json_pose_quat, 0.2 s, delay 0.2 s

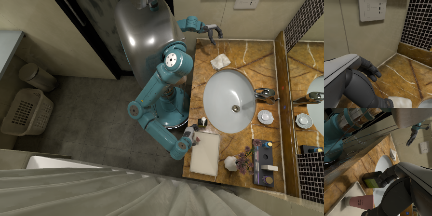R 24 -487 910, 38 -21 -90, 50 87 0, 70, tips 15 4 124, 21 89 126, 4 89 125. L 421 32 964, 31 -61 -73, -86 -50 6, 55, tips 15 -12 125, 21 -82 126, 5 -81 125. Base. Camera -89 -622 1880, 0 36 -93, 93 -35 -13
{"right": {"position": [0.024, -0.487, 0.910], "rotation": [0.216, 0.250, 0.942, -0.056], "gripper": 0.070, "thumb": [0.015, 0.004, 0.124], "index": [0.021, 0.089, 0.126], "middle": [0.004, 0.089, 0.125]}, "left": {"position": [0.421, 0.032, 0.964], "rotation": [0.205, 0.811, -0.456, 0.305], "gripper": 0.055, "thumb": [0.015, -0.012, 0.125], "index": [0.021, -0.082, 0.126], "middle": [0.005, -0.081, 0.125]}, "base": [0.000, 0.000, 0.000]}

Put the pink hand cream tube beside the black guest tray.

{"right": {"position": [0.036, -0.496, 0.868], "rotation": [0.220, 0.248, 0.942, -0.057], "gripper": 0.053, "thumb": [0.015, 0.013, 0.124], "index": [0.021, 0.082, 0.126], "middle": [0.004, 0.080, 0.125]}, "left": {"thumb": [0.015, -0.011, 0.125]}}
